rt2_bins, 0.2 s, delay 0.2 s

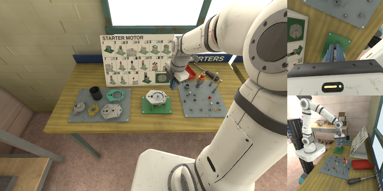R 451 123 125, 0 -1 -100, -76 -65 0, 6. Camera -3 167 605, 60 14 -79, 23 -97 0

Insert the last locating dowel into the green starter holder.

0 114 157 126 128 128 128 255
